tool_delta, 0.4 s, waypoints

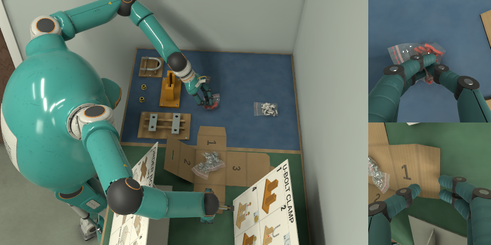R 74 1508 849, 5 88 46, -6 47 -88, 25, tips 0 -22 145, 12 20 147, -12 21 147. L 89 1531 1339, 52 85 -12, -34 7 -94, 0, tips 0 3 145, 12 1 146, -12 -11 148. Base. Camera 1557, 0 78 63, 100 0 0

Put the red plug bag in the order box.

R500500500500500500501t500500500i500500500m500500499 L523511471499499502500t500485492i500510495m500515494 B500500500
